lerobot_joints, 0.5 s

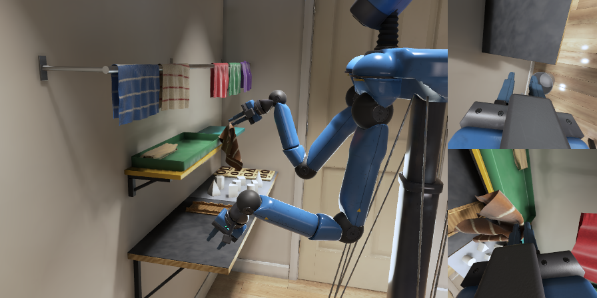R joints 8 26 135 6 -100 -92, 604 -265 1200, 87 -2 -49, 49 -1 87, 11. L joints 19 1 111 29 -85 -111, 533 255 879, 54 -32 -78, -82 1 -57, 33. Torso joints 667. Base. Camera 213 1439 1468, 24 -95 -22, -97 -25 2
{"right_j1.pos": 7.9, "right_j2.pos": 26.3, "right_j3.pos": 134.6, "right_j4.pos": 6.0, "right_j5.pos": -100.4, "right_j6.pos": -92.0, "right_grip.pos": 11, "left_j1.pos": 18.6, "left_j2.pos": 0.9, "left_j3.pos": 111.1, "left_j4.pos": 28.7, "left_j5.pos": -85.1, "left_j6.pos": -110.9, "left_grip.pos": 35, "t1.pos": 666.7, "forward.pos": 0.0, "left.pos": 0.0, "turn_left.pos": 0.0}

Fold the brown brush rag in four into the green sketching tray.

{"right_j1.pos": 8.0, "right_j2.pos": 26.4, "right_j3.pos": 134.6, "right_j4.pos": 5.9, "right_j5.pos": -100.3, "right_j6.pos": -92.4, "right_grip.pos": 0, "left_j1.pos": 18.6, "left_j2.pos": 0.9, "left_j3.pos": 111.1, "left_j4.pos": 28.7, "left_j5.pos": -85.1, "left_j6.pos": -111.0, "left_grip.pos": 35, "t1.pos": 666.7, "forward.pos": 0.0, "left.pos": 0.0, "turn_left.pos": 0.0}
